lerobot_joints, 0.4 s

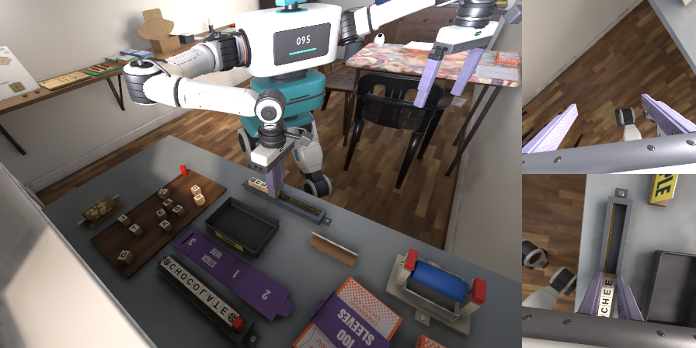R joints 95 54 -103 111 -90 81 26, 427 -241 38, 1 0 -100, 51 -86 0, 25. L joints 118 42 -102 90 -69 97 -133, 481 230 228, 0 0 -100, 0 -100 0, 128. Torso joints 284. Camera 873 -435 526, -71 25 -66, 39 92 -8
{"right_j1.pos": 95.4, "right_j2.pos": 53.8, "right_j3.pos": -102.8, "right_j4.pos": 111.3, "right_j5.pos": -90.2, "right_j6.pos": 80.6, "right_j7.pos": 26.2, "right_grip.pos": 19, "left_j1.pos": 118.3, "left_j2.pos": 42.0, "left_j3.pos": -101.8, "left_j4.pos": 90.0, "left_j5.pos": -69.2, "left_j6.pos": 97.5, "left_j7.pos": -132.8, "left_grip.pos": 100, "t1.pos": 284.3}

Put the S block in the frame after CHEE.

{"right_j1.pos": 95.9, "right_j2.pos": 54.0, "right_j3.pos": -102.5, "right_j4.pos": 111.4, "right_j5.pos": -89.6, "right_j6.pos": 81.3, "right_j7.pos": 26.1, "right_grip.pos": 30, "left_j1.pos": 118.3, "left_j2.pos": 42.0, "left_j3.pos": -101.8, "left_j4.pos": 90.0, "left_j5.pos": -69.2, "left_j6.pos": 97.5, "left_j7.pos": -132.8, "left_grip.pos": 100, "t1.pos": 284.2}
